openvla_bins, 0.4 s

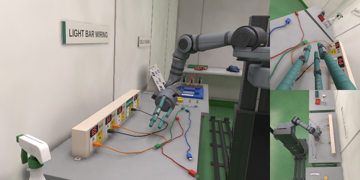R 90 144 1068, -37 55 -75, -11 -83 -55, 30. Base. Camera 442, 4 -98 -21

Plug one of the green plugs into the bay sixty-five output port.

135 145 129 128 110 124 59 128 128 128
